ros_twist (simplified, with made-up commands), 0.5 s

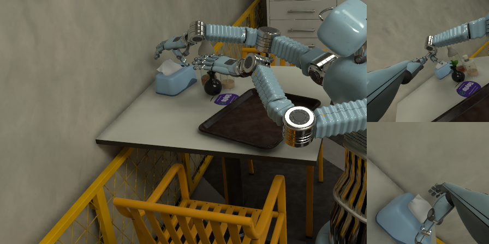R 469 -790 144, -22 -25 -94, 53 -84 10, 108, tips 16 16 124, 27 178 116, 6 182 122, -14 179 114, -37 171 86. L 428 -390 178, -8 -36 -93, -33 89 -31, 54, tips 57 -140 61, 29 -204 87, 5 -218 92, -20 -206 88, -44 -175 77. Camera 1143 1069 871, -30 -83 -47, -91 40 -12

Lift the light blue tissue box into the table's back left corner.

right_twist: {linear: {x: 0.004, y: -0.020, z: -0.071}, angular: {x: 0.00, y: 0.00, z: 0.02}}
right_gripper: {position: 0.108}
right_thumb: {thumb_x: 0.000, thumb_y: -0.003, thumb_z: 0.000}
right_index: {index_x: 0.000, index_y: 0.000, index_z: 0.000}
right_middle: {middle_x: 0.000, middle_y: 0.000, middle_z: 0.000}
right_ring: {ring_x: 0.000, ring_y: 0.000, ring_z: 0.000}
right_little: {little_x: 0.000, little_y: 0.000, little_z: 0.000}
left_twist: {linear: {x: 0.059, y: -0.060, z: -0.128}, angular: {x: 0.04, y: -0.05, z: -0.06}}
left_gripper: {position: 0.054}
left_thumb: {thumb_x: 0.000, thumb_y: 0.000, thumb_z: 0.000}
left_index: {index_x: 0.000, index_y: 0.000, index_z: 0.000}
left_middle: {middle_x: 0.000, middle_y: 0.000, middle_z: 0.000}
left_ring: {ring_x: 0.000, ring_y: 0.000, ring_z: 0.000}
left_little: {little_x: 0.000, little_y: 0.000, little_z: 0.000}
